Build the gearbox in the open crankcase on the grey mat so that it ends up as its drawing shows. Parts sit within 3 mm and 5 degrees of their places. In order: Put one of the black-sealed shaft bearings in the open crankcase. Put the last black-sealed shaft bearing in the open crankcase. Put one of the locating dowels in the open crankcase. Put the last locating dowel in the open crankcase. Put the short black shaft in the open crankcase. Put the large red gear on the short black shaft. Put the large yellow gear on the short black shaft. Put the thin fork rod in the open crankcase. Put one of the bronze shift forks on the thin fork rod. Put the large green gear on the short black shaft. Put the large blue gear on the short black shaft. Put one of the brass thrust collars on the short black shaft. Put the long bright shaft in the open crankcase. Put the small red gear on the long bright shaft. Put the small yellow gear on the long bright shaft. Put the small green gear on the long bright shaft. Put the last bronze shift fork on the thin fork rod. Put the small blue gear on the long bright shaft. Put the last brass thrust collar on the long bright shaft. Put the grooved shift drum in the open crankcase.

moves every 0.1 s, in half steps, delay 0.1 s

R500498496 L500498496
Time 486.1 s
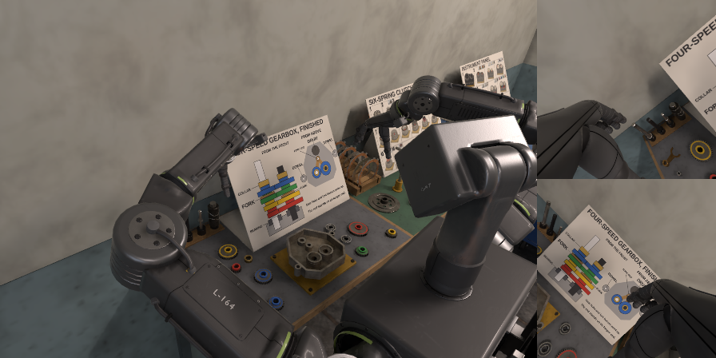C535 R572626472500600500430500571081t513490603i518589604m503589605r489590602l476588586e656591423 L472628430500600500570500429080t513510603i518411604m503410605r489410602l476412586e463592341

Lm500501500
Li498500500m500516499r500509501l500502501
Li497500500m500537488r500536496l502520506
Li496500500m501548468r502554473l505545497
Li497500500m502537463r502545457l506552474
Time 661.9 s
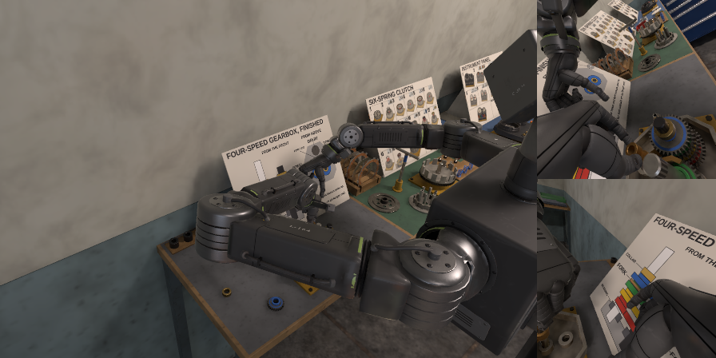C535 R533665474493591459402500518048t513498605i513581605m506536562r491534555l482533550e633620479 L535671447505600498465500406006t513474604i513449606m506462554r492465548l482465544e487604366

hold
L502500498
hold
hold
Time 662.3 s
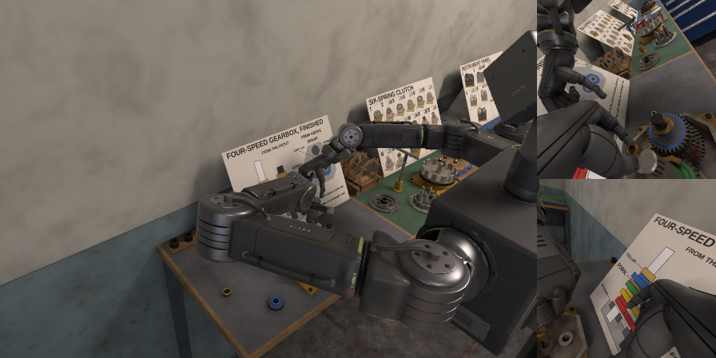C535 R533665474493591459402500518048t513498605i513581605m506536562r491534555l482533550e633621479 L534672447505600498465500406006t513474604i513449606m506462554r492465548l482465544e487604366

L500500498500498500500
L500504498
L500506498
L502508498
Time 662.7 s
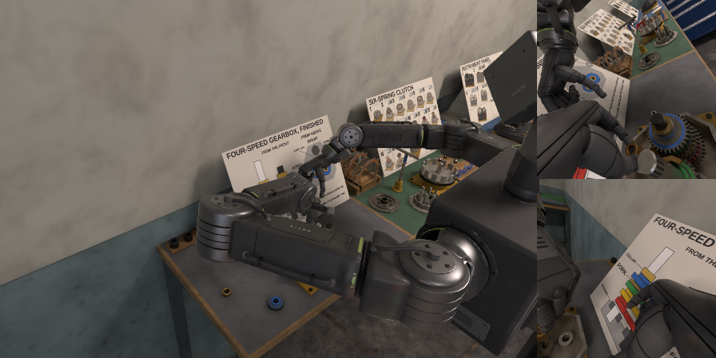C535 R533665474493591459402500518048t513498605i513581605m506536562r491534555l482533550e633621479 L534673447506600498466500406006t513474604i513449606m506462554r492465548l482465544e487604366

L502510498t502492498
L502510498
hold
hold
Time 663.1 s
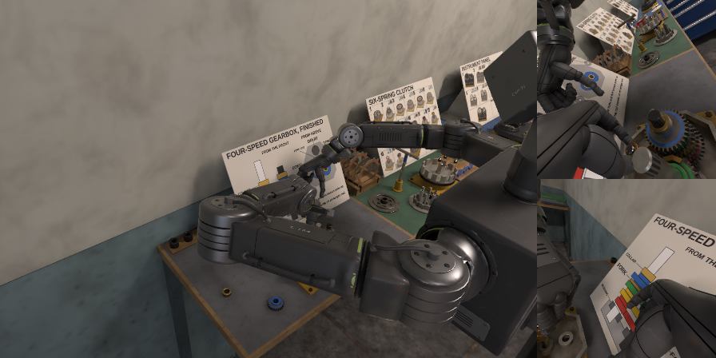C535 R533665474493591459402500518048t513498605i513581605m506536562r491534555l482533550e633621479 L534675448505600498466500406006t514475604i513449606m506462554r492465548l482465544e487605366

hold
hold
hold
L500502496
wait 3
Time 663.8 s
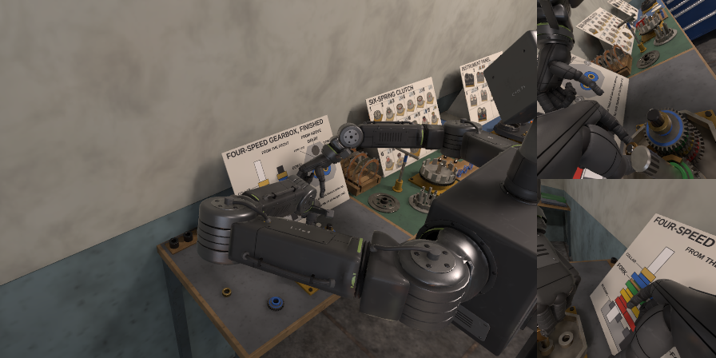C535 R533665474493591459402500518048t513498605i513581605m506536562r491534555l482533550e633621479 L534675447505600498466500406006t514474604i513449606m506462554r492465548l482465544e487606366

Rt500503500i500498500 L500500498t501494499i501506499
Rt500508500i500492500 L500498498t500498500i500502500
Rt500511500i500488500 Lt500501500i500499500
Rt500504500i500496500 L498498498t500501500
L481498492500500498500t500502500i500498500
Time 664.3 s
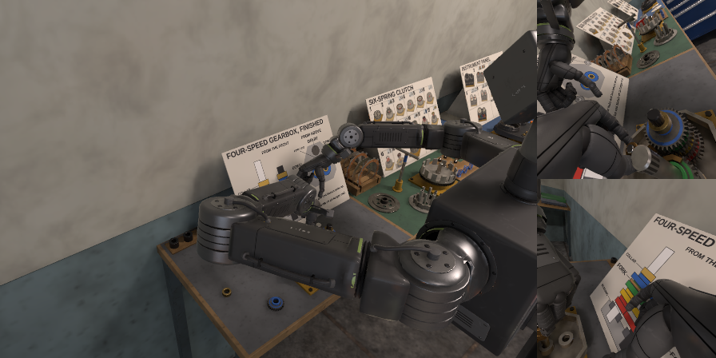C535 R533665474493591459402500518038t513505605i513573606m506536562r491534555l482533550e633621479 L534675447505600498466500406008t514475605i513448606m506462554r492465548l482465544e487606366

Rt500503500i500498500 L455498488t500502500i500497500
Rt500503500 L420508478499500494500t500506500i500493500m500500501r500500501l500500501
R499498494 L392520470497500492500t500506500i500492500m500502503l500501503
R488502475502502500500t500502500i500497500 L379530463497500490500m500501503r500501505
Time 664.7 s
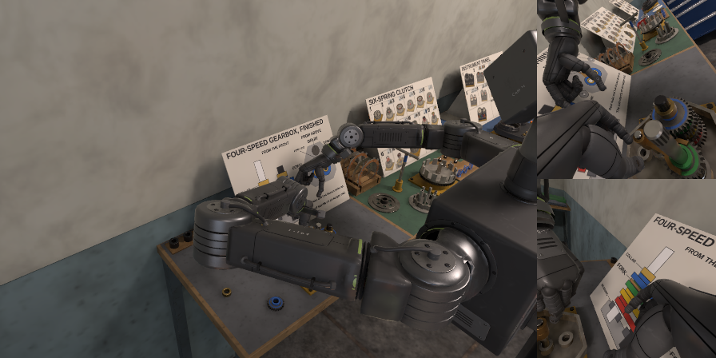C535 R533665474492591459402500518033t513508605i513570606m506536562r491534555l482533550e633621479 L528675446507600498466500406012t514478605i513444606m506462554r492465548l482465544e486605362

R475506449504502498500t500508499i500491499m500500499r500500499l501500499 L376532454497500490500t499502500m499500505l501502504
R461510420506504499500t500501500i500498500m499500500r500499500l501500500 L381534445497500492500m499500505e492536439
R451512399506506499500i500502500 L386534433497500492500i500500499m500500505l501501502e494532439
R446512388508508499500m500500501r500500501 L393534424497500492500r500500502l500500502e498532440
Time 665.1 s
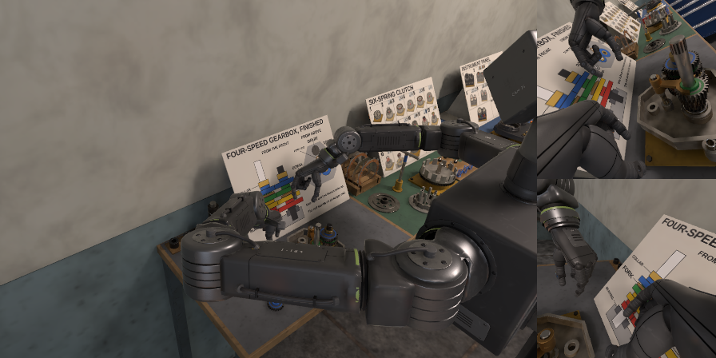C535 R529667468493592460402501519024t513513604i513564605m505536561r491534555l482533550e630620478 L507681439513599495466500406019t513483605i513438606m505463559r492466553l482467548e483611350

R445514384508508499500 L399534416497500492500m500500502e500532438
R445514382508508499500 L404532413497500492500e501526446
R449518383508508499500 L410530415497500492500r500500501e502522458
R455526383510508499500 L426524429497500494500
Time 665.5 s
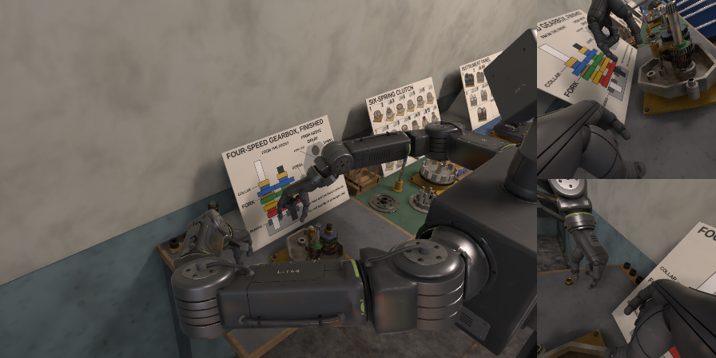C535 R519669448492593465403501524030t513510605i513568605m505536562r491534556l482533550e619621476 L488687425519598494466500406019t513483605i513438605m505464562r492466555l482467550e483616339

R463536384510508499500 L445518447498500496500
R475548385508510499500 L471510467498500498500
R486556388508510499500 L487504485
R500566394508508499500
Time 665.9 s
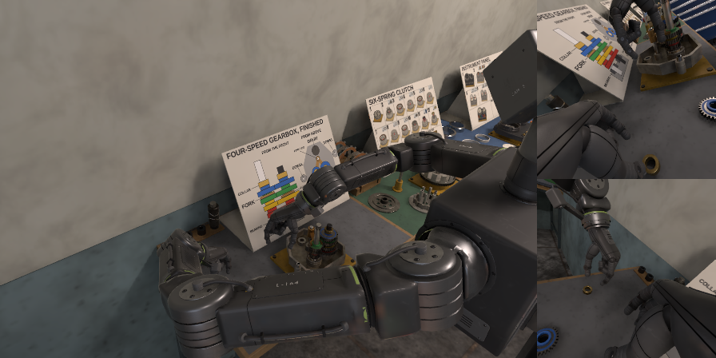C535 R512674431492595470404500528030t513510605i513568605m505536562r491534556l482533550e606627469 L478690415522597493466501406019t513483605i513438605m505464562r492466555l482467550e483618334

R507568402508508499500
R509558421506506499500
R507544442506504499500
R505524466
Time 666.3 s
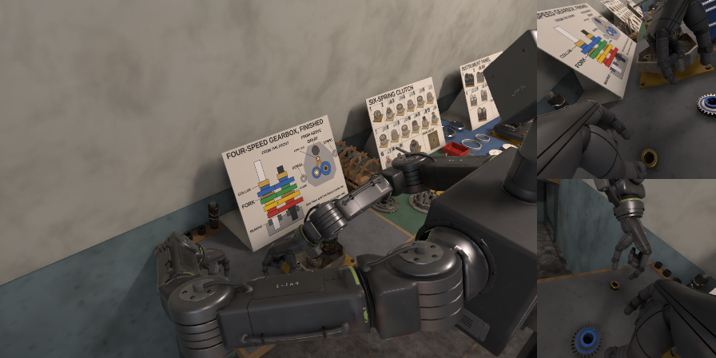C535 R512686413492597475406500533030t513510605i513568605m505536562r491534556l482533550e599638459 L477691414523597492466500406019t513483605i513438605m505464562r492466555l482467550e483619334

R503510486502502500500
R504502496
hold
hold
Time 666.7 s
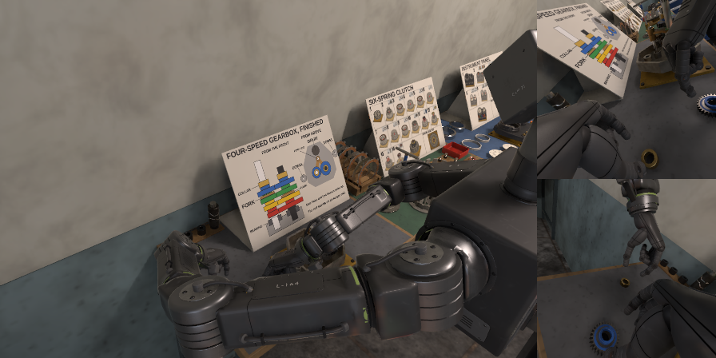C535 R512690407492597478406500535030t513510605i513568605m505536562r491534556l482533550e597640456 L477691414523597492466500406019t513483605i513438605m505464562r492466555l482467550e483619334

hold
hold
L504496500
R504498500
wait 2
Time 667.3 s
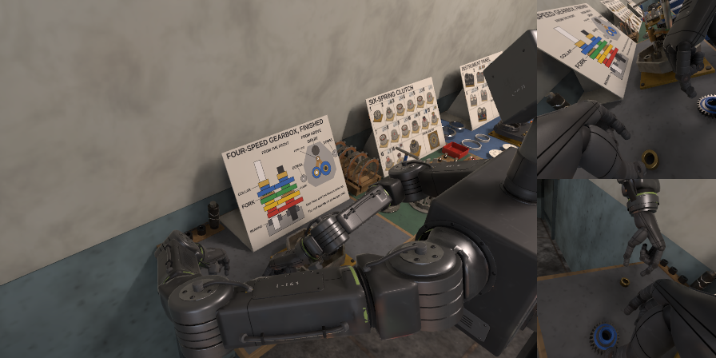C535 R512690407492597478406500535030t513510605i513568605m505536562r491534556l482533550e598640456 L477690414523597492466500406019t513483605i513438605m505464562r492466555l482467550e483618334

R504500500
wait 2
R500514498e494500495
R499532494
R497544490
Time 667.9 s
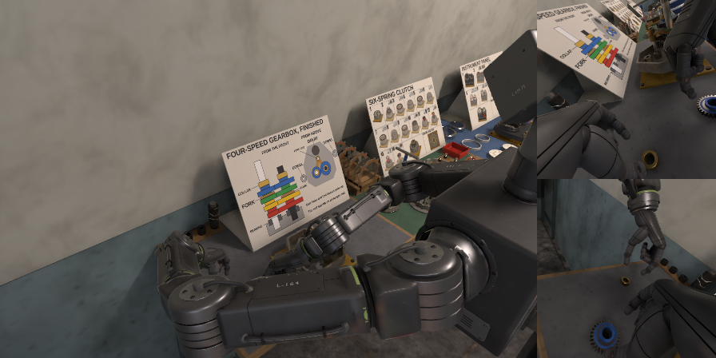C535 R512692407492597478406500535030t513510605i513568605m505536562r491534556l482533550e598640456 L477690414523597492466500406019t513483605i513438605m505464562r492466555l482467550e483618334

R497546488
R499538492
R501528494
R502514496
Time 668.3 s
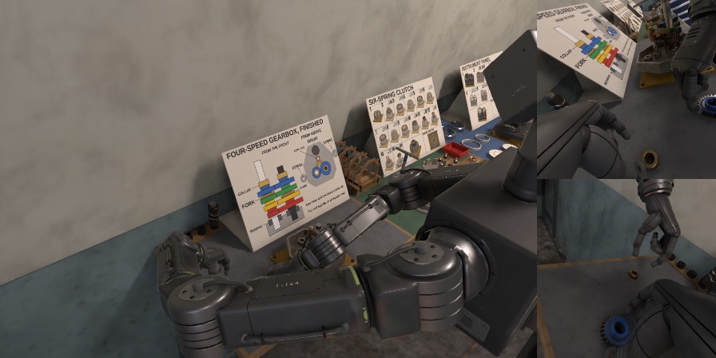C535 R511699406492597477406500535030t513510605i513568605m505536562r491534556l482533550e597644453 L477690414523597492466500406019t513483605i513438605m505464562r492466555l482467550e483618334

hold
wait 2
R502500500500502500500t501504500i500497500
R502500500500504500500t501506500i500495500
hold
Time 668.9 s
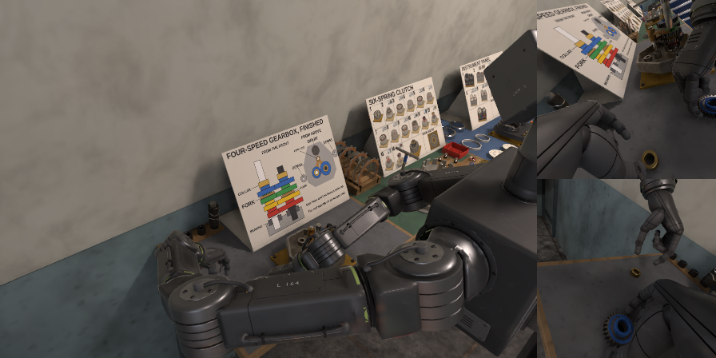C535 R511700405492597477406500535029t512511604i513568605m505536562r491534556l482533550e597645452 L477690414523597492466500406019t513483605i513438605m505464562r492466555l482467550e483618334

Rt500505500i500495500
Rt500504500i500495500
Rt500504500i500498500
Rt500502500i500497500
Rt501508499i501492499m500500499r500500499l500500499
Rt501513497i502486497m500500497r500500497l500500498
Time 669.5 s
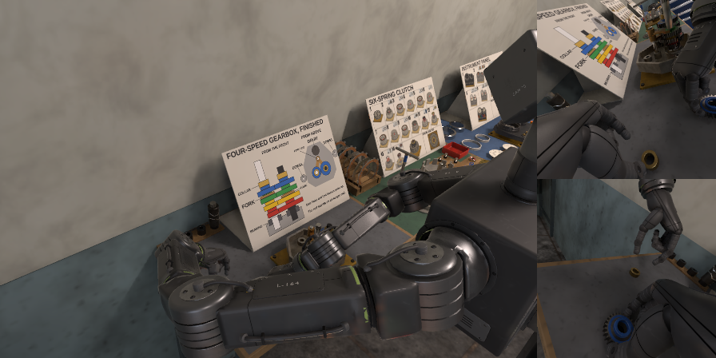C535 R511700405492597478407500536023t513515605i513564606m505536562r491534556l482533550e597645452 L477690414523597492466500406019t513483605i513438605m505464562r492466555l482467550e483618334

Rt501516496i502484496
Rt501517496i502484496m500500497l501500498
Ri501485497m500500497r500500498l501500498
Rt501516497r500500498
R504494500t500514497i500487497m500500497r500500498l500500498
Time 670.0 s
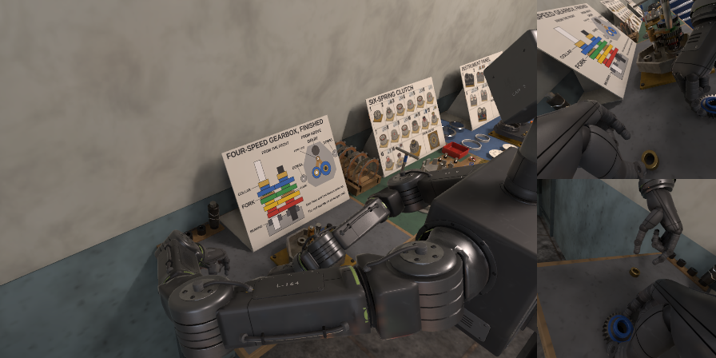C535 R511700405492597478407500536020t513516604i514562605m505536558r491534553l483533548e597645452 L477690414523597492466500406019t513483605i513438605m505464562r492466555l482467550e483618334

R508474505t501516497i501486497r500500498l500500498
R513446511t501514497i502487497m500500497r500500498e504472526
R524416524t500509499i501492499r500500498l500500498e512458543
R533398535t500508499m500501498r500501498l500501498e521446556
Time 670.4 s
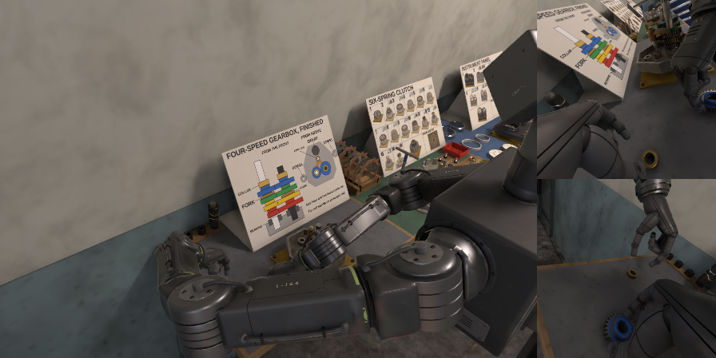C535 R512697406492597478407500536020t513516604i513562605m505536555r492534550l482533545e598644454 L477690414523597492466500406019t513483605i513438605m505464562r492466555l482467550e483618334

R542386544500498500500t501510498i501491498e530440561
R544382548t501512498i501489498m500501499e534434561
R545380550t501513497i502487497r500501499l500501499e537432558
R545382550t501515497i502486497e537430552
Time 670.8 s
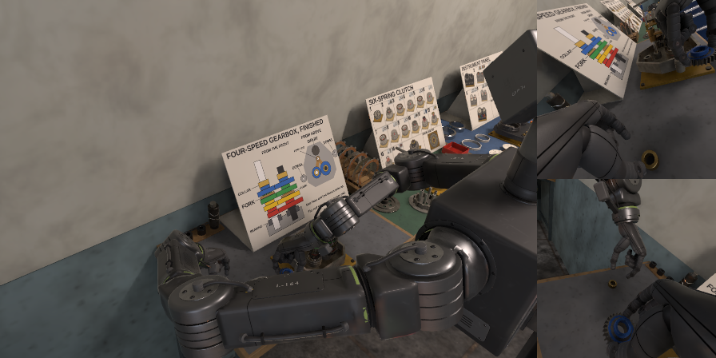C535 R518678413491597478407500536021t513516604i513562605m505537553r492535548l482534543e602634464 L477690414523597492466500406019t513483605i513438605m505464562r492466555l482467550e483618334

R547382551t501516497i502484497e544430548
R551390555500498500500r500501499e552418549
R562420566i501484496e574424549
R569456577e590442543
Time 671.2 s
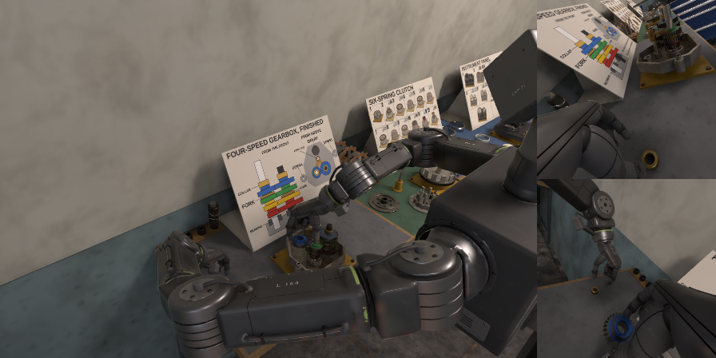C535 R526659422491597478407500536021t513516604i513562606m505538553r492535547l482535543e610622473 L477690414523597492466500406019t513483605i513438605m505464562r492466555l482467550e483618334

R564492570500498498500e590472530
R549512553e569494516
R529516529e539500508
R513510511e518500504
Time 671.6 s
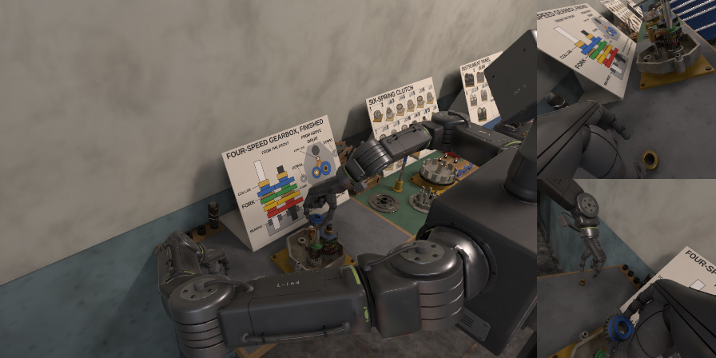C535 R536654434491597478406500535021t513516605i512561605m505538553r492536547l482535543e624615479 L477690414523597492466500406019t513483605i513438605m505464562r492466555l482467550e483618334

Re504502500
hold
hold
R502502498 L507514495
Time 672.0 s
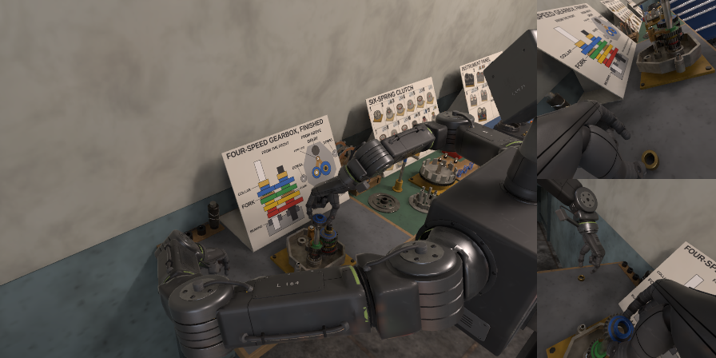C535 R537656435492597478406500535021t513516605i512561605m505538553r492536547l482535543e627615479 L477690414523597492466500406019t513483605i513438605m505464562r492466555l482467550e483618334

R502506498 L511530491
R500512498 L513544489
R500518498 L513546491
R502528498 L511538495
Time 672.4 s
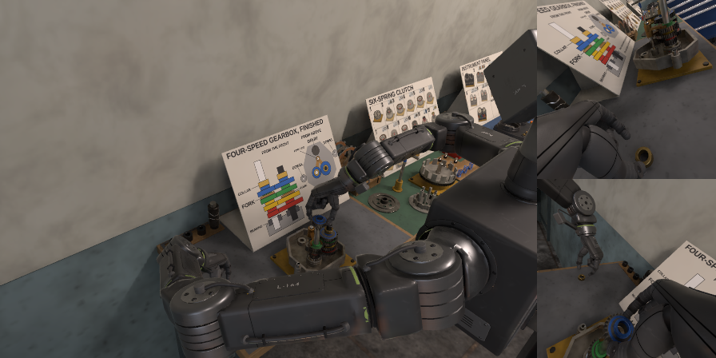C535 R537657435492597478406500535021t513516605i512561605m505538553r492536547l482535543e627616479 L478695413523597492466500406019t513483605i513438605m505464562r492466555l482467550e484620334

R504540500 L508528497
R504560500
R504574500
R504570498 L504502498
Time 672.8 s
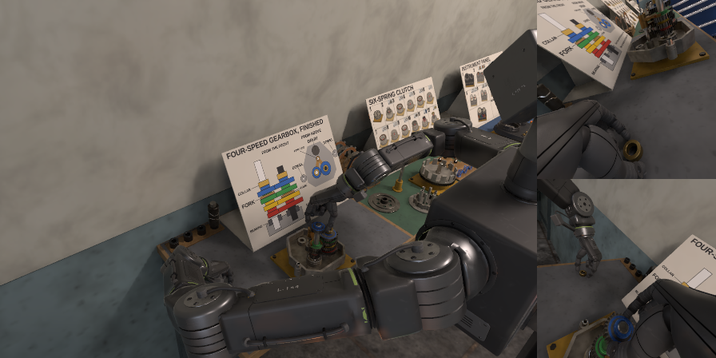C535 R537664435492597478406500535021t513516605i512561605m505538553r492536547l482535543e627620478 L479700412523597492466500406019t513483605i513438605m505464562r492466555l482467550e484623335

R502552500e503522494
R502530500
hold
hold
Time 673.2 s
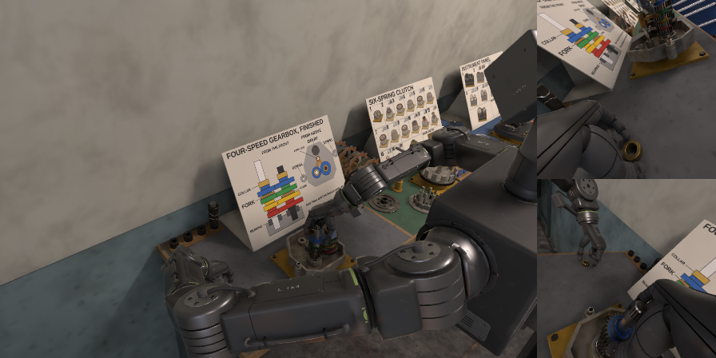C535 R537674435492597478406500534021t513516605i512561605m505538553r492536547l482535543e627625477 L479700412522597492466500406019t512483605i513438605m505464562r492466555l482467550e484623335

hold
Rt500512498i502488498 L502500498500502500500t501497500i500502501
R502496500t500504499i501496499 L502498498500504500500t501494500i500504500
Rt500499500i500501500 Lt500495500i500505500
R504494502t500499500i500501500 Lt500495500i500506500
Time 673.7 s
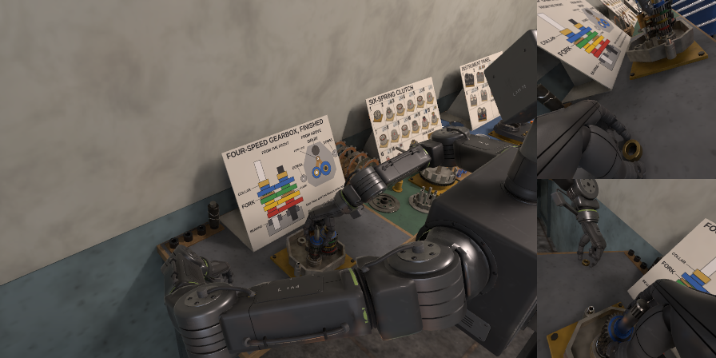C535 R537674435492597478406500535022t513516605i512562605m505538553r492536547l482535543e628625477 L479700412522597491465500406017t513482605i513440606m505464562r492466555l482467550e484623335

R517486514t500498500i499502500 Lt500495500i500505500
R533476529t500498500i500502500 Li500505500
R559472554t500495500i500505500m500500501r500499501l500500501 Lt500498499i500503499
R579472574i500505500m500499505 Lt500493498i501508498m500500499r500500499l500500499
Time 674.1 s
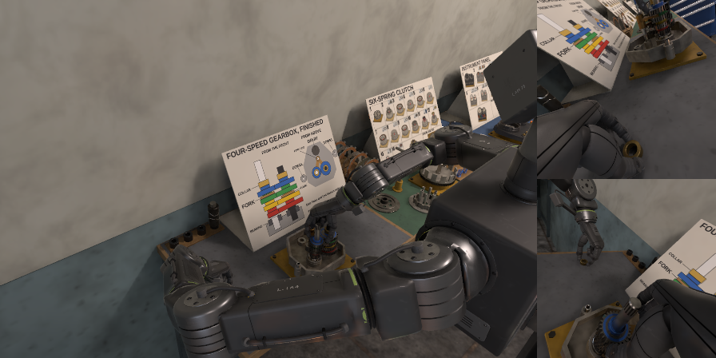C535 R539673438492597478406500535025t513513605i512564605m505538553r492536547l482535543e630624477 L479700412522597491464500407011t513478605i513444606m505464562r492466555l482467550e484623335

R590474587i500504500m500500505r500498505l500498504 Lt501487496i502513496m500500497r500500497l500500498
R596478591i501502500m500500505r500499504l500499503e621452497 Lt501484495i502515495l501500498
R596482593m500500505l501499505e618450489 Lt501487496i502512496m500500497l501500498
R596484591r500500502 Lt500492498i501508498m500500497r500500498l501499498
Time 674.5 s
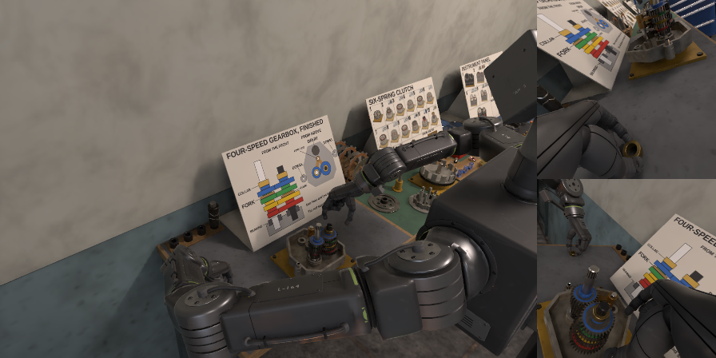C535 R551669449492597478406500535031t512509605i512569605m505537557r492534550l482534545e650617479 L479700412522597491464500407010t513477604i513446605m505464561r492466553l482467549e484623335

R594486591l501499503 Lt500493499i501507499r500500498l500500498
R590490587m500500501r500500502l500500501 L504496500m500500497r500500498l500500498
R575492573l500500501 L514476503r499500498l500500498
R557494556r500500502l500500501 L527454509m500500498e493474491
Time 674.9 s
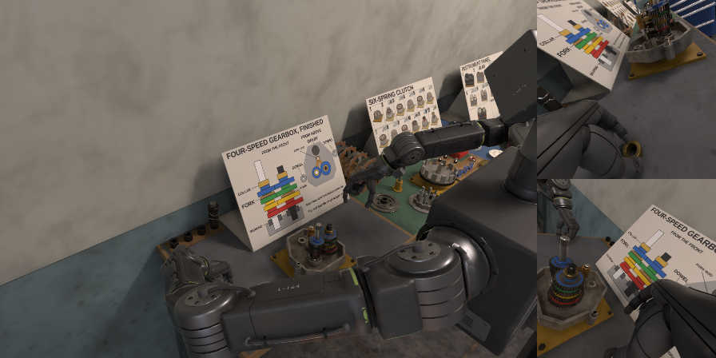C535 R569666468492597478406500534032t512509605i513570605m505537562r492534553l482533549e669610474 L479700412522597491464500407010t513477605i513445606m505464557r492466551l482467546e484623335

R533496531 L552436519e489458493
Rr500500502 L578426529t500491498i501509497m500499499r500499499l500499499
L593422535t500490497i501511496m500499498
L601418538t501488497i502512496r500499499l500499499
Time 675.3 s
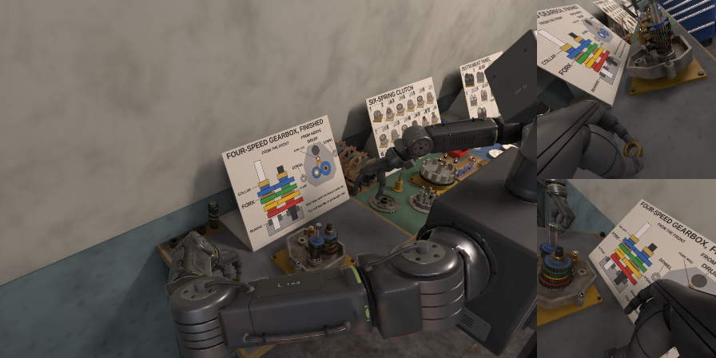C535 R577665475492597477406500534032t512509605i513570605m505537562r492534555l482533550e676608471 L487691415522597491464500407010t513477605i513445606m505463555r491466549l482466545e483617333

L603418538t501486496i502513496r500499499l500499499
L603418538t501485496i502514496m500500499r500499498
L603420538t502484495i502514495e495458532
L603420538500498498500l500500499e498458546
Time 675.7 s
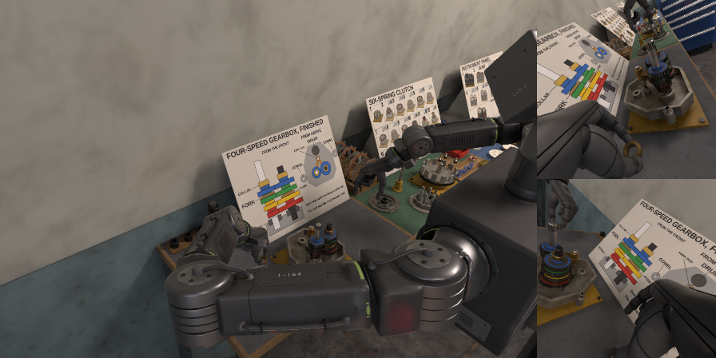C535 R577665475492597477406500534032t512509605i513570605m505537562r492534556l482533550e676608471 L504677422522597491464500407010t513477605i513446605m505463553r492464548l482465544e482610335

L603420538e499454550
L603420538e501456556
L601420538e506458563
L595428535e508460561
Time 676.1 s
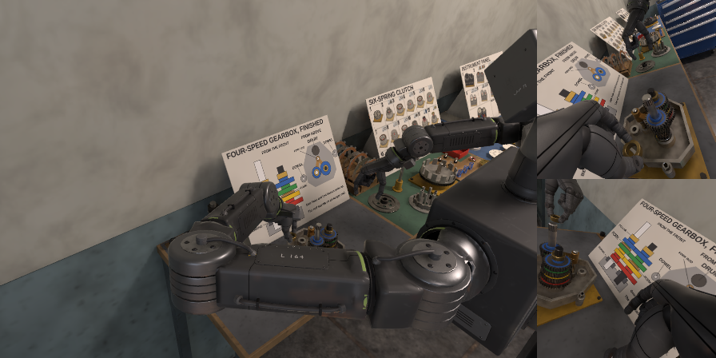C535 R577665475492597477406500534032t512509605i513570605m505537562r492534556l482533550e676608471 L522663429522597492465500406010t513476604i513446605m505463553r492464547l481465543e481602343

L576458525e509474553
L553492517
L528508507t500488496i502513496
Lt500492498i501509498
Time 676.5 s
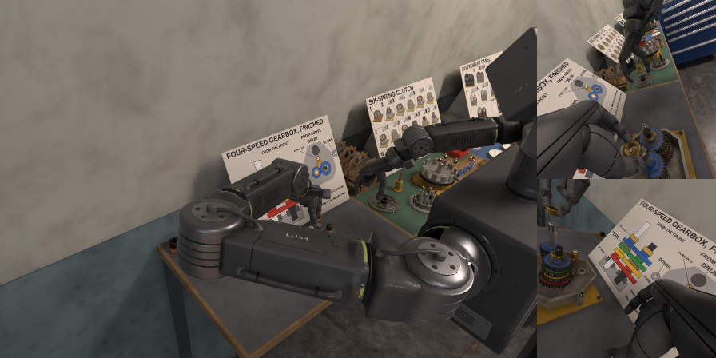C535 R577665475492597477406500534032t512509605i513570605m505537562r492534556l482533550e675607471 L536655435522597491465500406010t513476604i513446605m505463553r492464547l481465543e483597352

Lt500494498i501507498r500500501
L500500496m500500501l501500501
hold
Lr500500501
